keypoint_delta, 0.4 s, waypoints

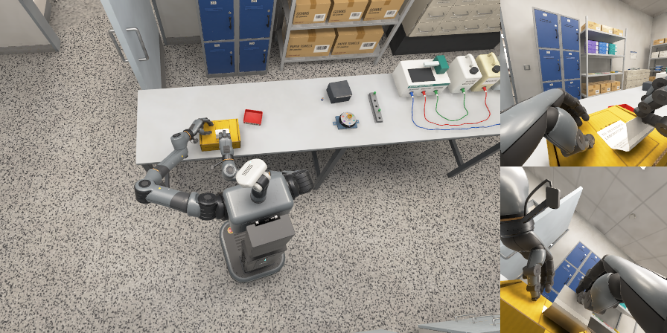R -98 1585 828, -9 50 86, -7 -87 49, 0, tips 16 43 122, 24 54 124, 6 53 123, -13 42 59. L -174 1630 893, 67 72 19, -7 32 -95, 25, tips 17 -27 123, 25 -68 124, 6 -68 124, -13 -40 67. Base. Camera 2639, 3 93 38, 100 -3 0

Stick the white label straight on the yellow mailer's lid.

R500520490502520488499481510t501484501i501512501m500514501r500498508 L500508500498503490499496512t493512501i500500500m500500500r500500500 B500500500
